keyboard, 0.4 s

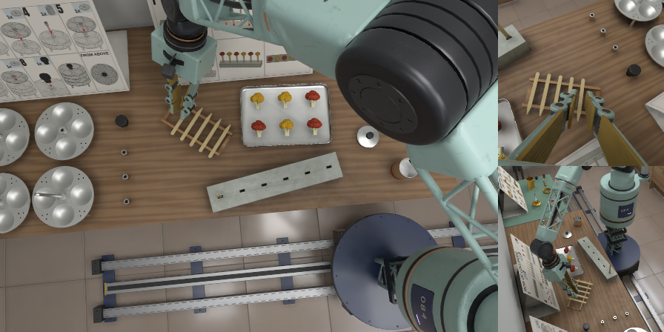R -187 899 279, -21 91 -36, -85 0 52, 19. Base. Camera 1807, 0 99 13, 100 0 0

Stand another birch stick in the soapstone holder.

> a1 f8 w1 k1
